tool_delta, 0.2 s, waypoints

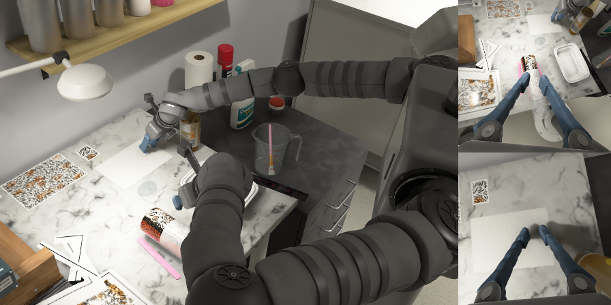R -207 970 1147, -39 87 31, 61 0 79, 23. L -53 760 713, -32 79 53, 85 0 52, 22. Camera 1047, 4 65 76, 100 -6 0

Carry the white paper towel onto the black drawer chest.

R497501506
